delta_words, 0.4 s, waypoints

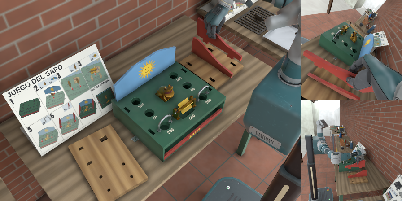R 279 938 1166, 0 100 1, -74 1 -68, 4, tips 15 35 124, 23 54 125, 8 54 126, -10 40 59, -20 38 54. Base. Camera 1152, -1 77 64, 100 1 0

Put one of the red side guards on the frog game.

R left 86 down 3 near 142 ccw 1 close 4t502525489i498488495m498488494r500500500l501500500 B500500500
